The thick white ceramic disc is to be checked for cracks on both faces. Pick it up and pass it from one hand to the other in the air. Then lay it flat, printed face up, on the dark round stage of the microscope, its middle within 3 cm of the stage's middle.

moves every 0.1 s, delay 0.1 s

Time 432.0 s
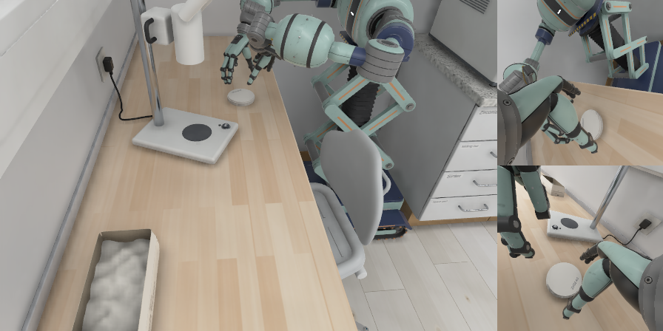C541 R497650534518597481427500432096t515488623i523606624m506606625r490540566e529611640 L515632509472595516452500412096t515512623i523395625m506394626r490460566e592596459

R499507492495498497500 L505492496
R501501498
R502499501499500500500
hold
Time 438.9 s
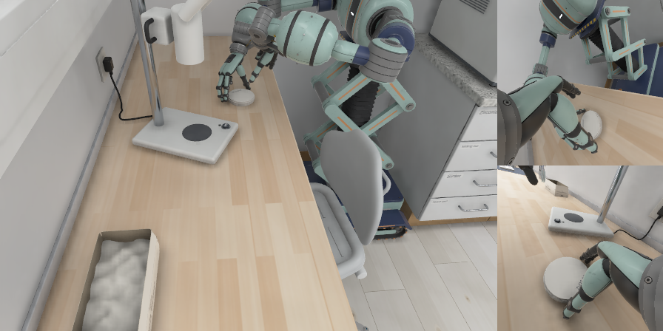C541 R495663533521595477428499430096t515488623i523606624m506606625r490540566e530620639 L516630508472595515452500412096t515512623i523395625m506394626r490460566e593595458

Rt500505501i500492501m500495500
Rt500508501m500491500
Rt500507501i501499500m500489500
Rt500508502i500495501m500497500
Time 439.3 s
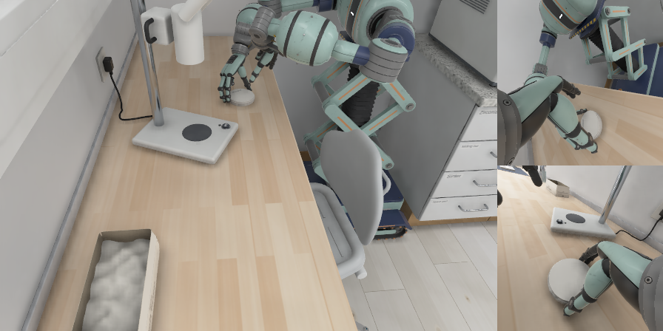C541 R496663531521595477428499430094t515492624i523600625m506601625r490540566e530620638 L516630508472595515452500412096t515512623i523395625m506394626r490460566e593595458

Rt501526503i499485502m500492501r500500498
Rt502543500i499475502m500486500r500500497
Rt503549498i498472502m500482500r500500497
Rt504548496i498469501m499481499r500500497
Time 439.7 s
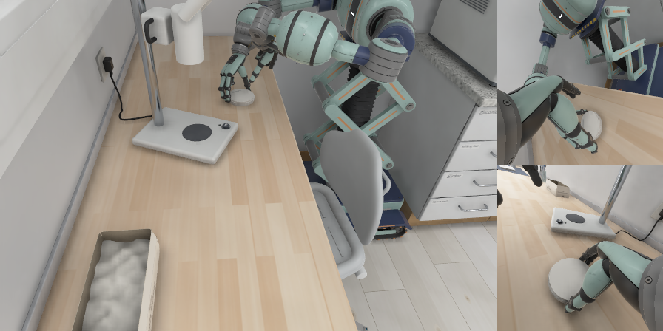C541 R496663531521595477428499430087t514496625i524600625m507597625r490540564e530620638 L516630508472595515452500412096t515512623i523395625m506394626r490460566e593595458

Rm499481499r500500497
Rr500500497
Rr500500497
hold
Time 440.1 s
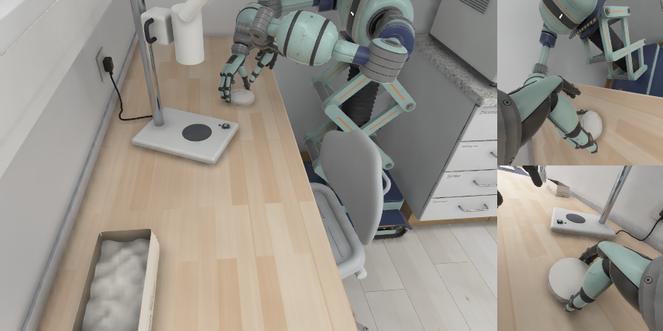C541 R496663531521595477428499430087t514497625i524600625m506596625r490540560e530620638 L516630508472595515452500412096t515512623i523395625m506394626r490460566e593595458

Rt505547496r500501497
hold
hold
Rr500501499
hold
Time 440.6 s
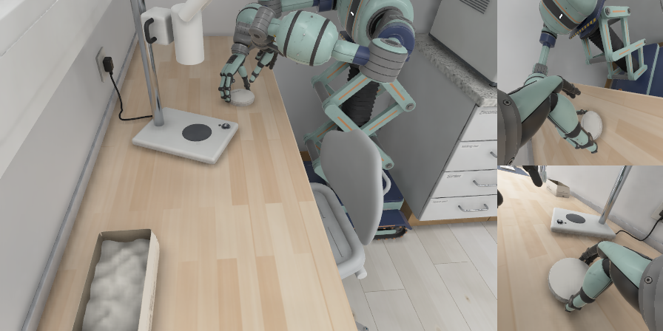C541 R496663531521595477428499430087t515497625i524600625m506596625r490542556e530620638 L516630508472595515452500412096t515512623i523395625m506394626r490460566e593595458

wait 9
Rt506547496i498468500r500501499
R502499500500500500500
hold
hold
R502499501
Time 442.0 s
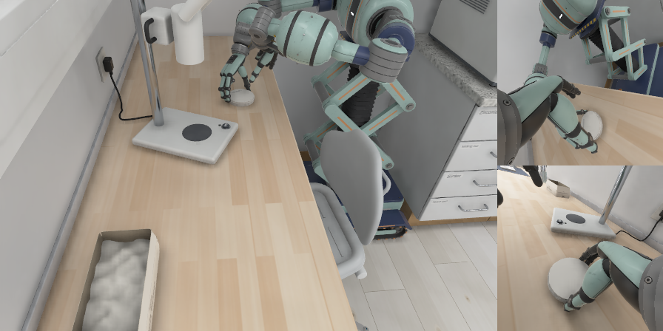C541 R496663531521595477428499430087t517496625i524600625m506596625r490543555e530620638 L516630508472595515452500412096t515512623i523395625m506394626r490460566e593595458

hold
Rt502547496
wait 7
R503491500 L506498499500502500500
R503482500t501546496m500482499 L511497498500504500500
R505470497500499500500 L516495496500507500500
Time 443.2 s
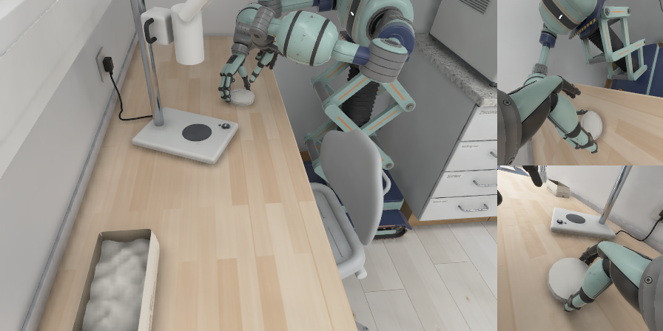C541 R496661531521595477428499430087t516496625i523600625m506596625r490543555e530618638 L517630507473595516451500413096t515512623i523395625m506394626r490460566e594595458

R508462495 L519494495500509500500
R518459486499497499500 L518496497500510499500
R526462478498495498500 L513501500500510499500
R531476473498494498500e504486476 L502506505500507500500
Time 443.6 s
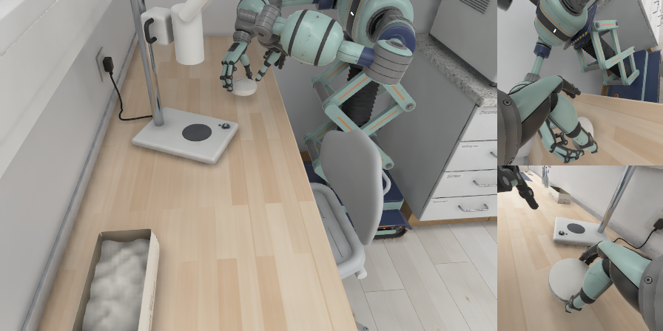C541 R500647527522595477431499428087t514496625i524599625m506596625r490543555e530611634 L523629506475595519440501420096t515512623i523395625m506394626r490460566e595596457

R529490475499494498500t505547496e505484478 L493510509e483500508
R524498480499495499500e505488482 L491509510
R517500487499497499500e504497486 L493507508e479502510
R509500494 Le484498508
